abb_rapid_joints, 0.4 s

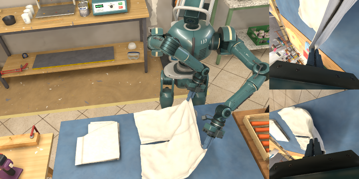R joints 122 -11 -123 117 -83 69 106, 318 -13 206, 32 -31 -89, -15 92 -37, 4. L joints 91 24 -112 78 -117 27 -83, 651 37 202, 61 -41 -68, -13 79 -59, 3. Torso joints 479. Base. Camera 1279 -237 1289, -69 -8 -72, -5 100 -6
T_ROB_R: MoveAbsJ [121.9,-11.1,-122.5,117.4,-83.5,68.9,105.6], vmax, fine, tool0;
T_ROB_R: g_MoveTo 3.8;
T_ROB_L: MoveAbsJ [90.9,23.5,-112.3,78.2,-117.1,27.0,-82.8], vmax, fine, tool0;
T_ROB_L: g_MoveTo 2.9;
Set_torso [478.6];
Set_base [0.0,0.0,0.0];

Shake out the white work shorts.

T_ROB_R: MoveAbsJ [105.7,-14.4,-120.0,108.6,-92.9,78.9,108.4], vmax, fine, tool0;
T_ROB_R: g_MoveTo 5.8;
T_ROB_L: MoveAbsJ [87.7,26.7,-115.2,77.2,-116.7,22.8,-86.9], vmax, fine, tool0;
T_ROB_L: g_MoveTo 4.1;
Set_base [-0.1,0.0,0.0];
